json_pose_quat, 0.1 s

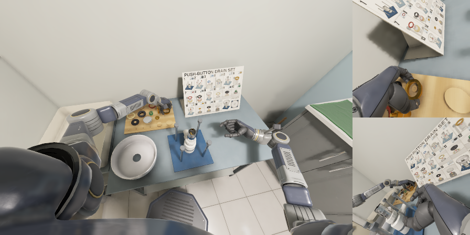R 477 -149 151, -42 90 -14, 90 43 0, 28, tips 15 17 124, 15 76 125, 7 44 74, -10 40 66, -22 39 59. L 642 219 24, 0 0 -100, -91 41 0, 45, tips 15 -17 124, 24 -78 125, 6 -77 125, -10 -40 61, -21 -39 55. Base. Head 13 52. Camera 108 17 664, 60 14 -79, 23 -97 0
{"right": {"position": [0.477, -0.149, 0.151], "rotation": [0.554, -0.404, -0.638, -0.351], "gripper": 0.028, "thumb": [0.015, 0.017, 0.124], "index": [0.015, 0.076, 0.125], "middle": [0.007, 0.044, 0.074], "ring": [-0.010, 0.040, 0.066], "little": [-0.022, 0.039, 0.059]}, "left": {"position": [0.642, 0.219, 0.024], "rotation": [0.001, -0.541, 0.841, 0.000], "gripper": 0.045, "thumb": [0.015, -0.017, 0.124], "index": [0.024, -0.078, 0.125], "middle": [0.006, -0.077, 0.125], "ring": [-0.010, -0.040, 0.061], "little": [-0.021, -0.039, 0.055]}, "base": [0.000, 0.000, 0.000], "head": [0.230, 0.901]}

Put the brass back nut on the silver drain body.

{"right": {"position": [0.477, -0.148, 0.150], "gripper": 0.027, "thumb": [0.015, 0.017, 0.125]}, "left": {"position": [0.641, 0.219, 0.025], "gripper": 0.031, "thumb": [0.016, -0.040, 0.119], "index": [0.022, -0.066, 0.123], "middle": [0.006, -0.064, 0.122], "ring": [-0.010, -0.041, 0.058], "little": [-0.021, -0.039, 0.053]}}
